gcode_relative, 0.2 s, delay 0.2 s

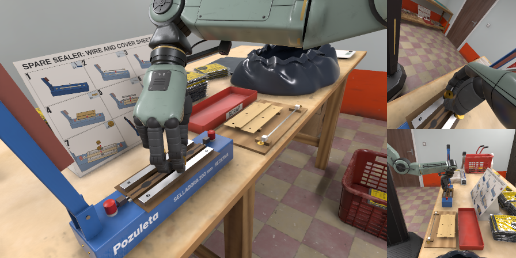R 92 554 101, 0 0 -100, -100 -2 0, 22, tips 20 35 148, 31 75 151, 8 77 150, -14 51 67. Base. Camera -238 407 352, 83 28 -48, 27 -96 -9

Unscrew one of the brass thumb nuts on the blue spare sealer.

G91 G1 X0.6 Y-0.7 Z0.2 A-0.2 B0.1 C-18.0 S26.4
M100 (ring) 0.0 -0.6 1.7
